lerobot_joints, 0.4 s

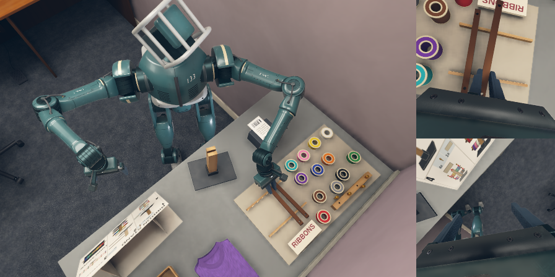R joints 127 60 -111 101 -71 98 -141, 433 -319 222, 0 0 -100, 0 -100 0, 110. L joints 107 49 -121 96 -111 64 80, 578 326 72, 44 24 -86, 45 -89 -1, 16. Torso joints 411. Base. Camera 821 12 1274, -41 7 -91, 19 98 -1
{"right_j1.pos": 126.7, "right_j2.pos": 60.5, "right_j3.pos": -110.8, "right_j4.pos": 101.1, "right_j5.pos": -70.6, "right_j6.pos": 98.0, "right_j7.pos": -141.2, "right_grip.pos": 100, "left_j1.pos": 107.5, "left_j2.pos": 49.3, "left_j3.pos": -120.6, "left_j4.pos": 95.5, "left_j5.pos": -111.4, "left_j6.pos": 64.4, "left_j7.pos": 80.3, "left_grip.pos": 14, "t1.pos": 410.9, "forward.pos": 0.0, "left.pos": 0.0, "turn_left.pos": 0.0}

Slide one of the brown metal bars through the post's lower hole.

{"right_j1.pos": 126.7, "right_j2.pos": 60.5, "right_j3.pos": -110.8, "right_j4.pos": 101.2, "right_j5.pos": -70.6, "right_j6.pos": 98.0, "right_j7.pos": -141.1, "right_grip.pos": 100, "left_j1.pos": 110.1, "left_j2.pos": 57.7, "left_j3.pos": -120.1, "left_j4.pos": 103.3, "left_j5.pos": -110.3, "left_j6.pos": 59.5, "left_j7.pos": 63.8, "left_grip.pos": 8, "t1.pos": 410.9, "forward.pos": 0.1, "left.pos": -0.1, "turn_left.pos": 0.0}
